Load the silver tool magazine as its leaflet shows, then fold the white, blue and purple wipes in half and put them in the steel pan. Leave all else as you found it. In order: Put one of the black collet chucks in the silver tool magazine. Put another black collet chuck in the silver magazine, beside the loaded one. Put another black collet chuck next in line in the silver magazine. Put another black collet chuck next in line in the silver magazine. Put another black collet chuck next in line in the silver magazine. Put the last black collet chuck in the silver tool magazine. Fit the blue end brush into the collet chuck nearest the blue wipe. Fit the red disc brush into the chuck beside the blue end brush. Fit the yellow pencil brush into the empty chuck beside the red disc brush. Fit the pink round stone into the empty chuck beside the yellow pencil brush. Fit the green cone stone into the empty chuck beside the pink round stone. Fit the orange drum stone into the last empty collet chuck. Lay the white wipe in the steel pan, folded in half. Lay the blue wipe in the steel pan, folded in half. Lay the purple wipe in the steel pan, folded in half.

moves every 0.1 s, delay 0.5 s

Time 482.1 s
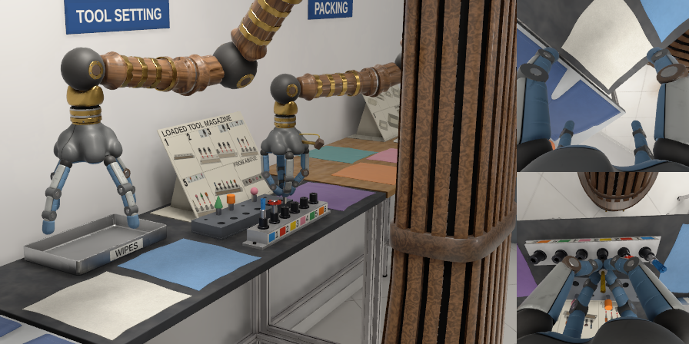C514 R519629730500600500402500482009t500485678i515500678m500514678r486500678e614548771 L418602590500600500555500584195t500610679i610500679m500390679r390500679e488537666

R501504499
R501503499
R501504499
R501504500
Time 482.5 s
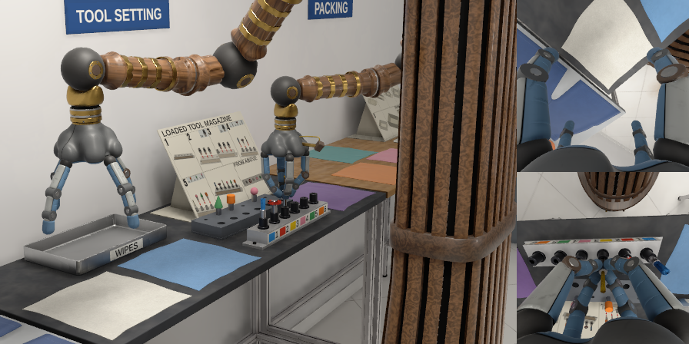C514 R519631730500600500402500482009t500485678i515500678m500514678r486500678e614548771 L418602590500600500555500584195t500610679i610500679m500390679r390500679e488537666

R501504500
R501504499e500502496
R501504499e499503496
R501504500e499502497
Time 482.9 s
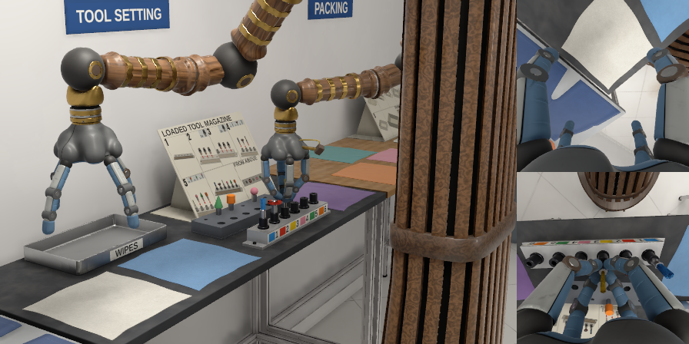C514 R519633730500600500402500482009t500485678i515500678m500514678r486500678e614548770 L418602590500600500555500584195t500610679i610500679m500390679r390500679e488537666

R501504500
R501504499
hold
hold
